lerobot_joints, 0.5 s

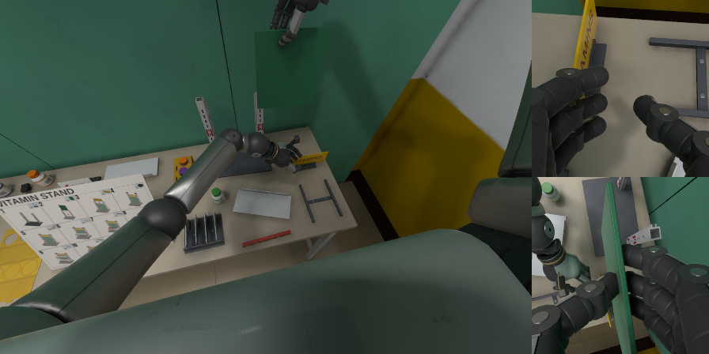R joints 128 32 -114 72 -71 40 145, 666 -187 547, 20 36 -91, 98 -16 14, 0, tips 0 -8 143, 23 7 146, 0 7 146, -23 7 146. L joints 44 -7 -48 57 -56 -28 109, 563 -244 145, 10 -68 -72, -100 -5 -9, 20, tips 0 20 145, 23 -18 146, 0 -18 146, -23 -18 146. Torso joints 922. Base. Camera 126 -19 785, 52 -12 -84, -23 -97 0
{"right_j1.pos": 127.9, "right_j2.pos": 31.6, "right_j3.pos": -114.2, "right_j4.pos": 71.7, "right_j5.pos": -71.5, "right_j6.pos": 39.8, "right_j7.pos": 144.6, "right_grip.pos": 0, "right_thumb_x.pos": 0.0, "right_thumb_y.pos": -7.9, "right_thumb_z.pos": 143.1, "right_index_x.pos": 23.0, "right_index_y.pos": 6.7, "right_index_z.pos": 146.1, "right_middle_x.pos": 0.0, "right_middle_y.pos": 6.9, "right_middle_z.pos": 146.1, "right_ring_x.pos": -23.0, "right_ring_y.pos": 7.0, "right_ring_z.pos": 146.1, "left_j1.pos": 44.3, "left_j2.pos": -6.6, "left_j3.pos": -48.0, "left_j4.pos": 56.7, "left_j5.pos": -55.5, "left_j6.pos": -27.5, "left_j7.pos": 108.5, "left_grip.pos": 16, "left_thumb_x.pos": 0.0, "left_thumb_y.pos": 19.6, "left_thumb_z.pos": 145.0, "left_index_x.pos": 23.0, "left_index_y.pos": -17.9, "left_index_z.pos": 146.4, "left_middle_x.pos": 0.0, "left_middle_y.pos": -17.9, "left_middle_z.pos": 146.4, "left_ring_x.pos": -23.0, "left_ring_y.pos": -17.9, "left_ring_z.pos": 146.4, "t1.pos": 922.2, "forward.pos": 0.0, "left.pos": 0.0, "turn_left.pos": 0.0}

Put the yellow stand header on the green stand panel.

{"right_j1.pos": 128.3, "right_j2.pos": 31.9, "right_j3.pos": -113.5, "right_j4.pos": 73.0, "right_j5.pos": -71.7, "right_j6.pos": 39.3, "right_j7.pos": 145.6, "right_grip.pos": 0, "right_thumb_x.pos": 0.0, "right_thumb_y.pos": 22.1, "right_thumb_z.pos": 124.1, "right_index_x.pos": 23.0, "right_index_y.pos": -14.3, "right_index_z.pos": 134.1, "right_middle_x.pos": 0.0, "right_middle_y.pos": -15.1, "right_middle_z.pos": 134.1, "right_ring_x.pos": -23.0, "right_ring_y.pos": -15.0, "right_ring_z.pos": 134.1, "left_j1.pos": 43.6, "left_j2.pos": -5.7, "left_j3.pos": -47.9, "left_j4.pos": 58.9, "left_j5.pos": -56.0, "left_j6.pos": -28.1, "left_j7.pos": 109.2, "left_grip.pos": 16, "left_thumb_x.pos": 0.0, "left_thumb_y.pos": 19.4, "left_thumb_z.pos": 144.2, "left_index_x.pos": 23.0, "left_index_y.pos": -18.0, "left_index_z.pos": 146.3, "left_middle_x.pos": 0.0, "left_middle_y.pos": -18.0, "left_middle_z.pos": 146.3, "left_ring_x.pos": -23.0, "left_ring_y.pos": -18.0, "left_ring_z.pos": 146.3, "t1.pos": 922.2, "forward.pos": 67.9, "left.pos": -72.3, "turn_left.pos": -0.1}
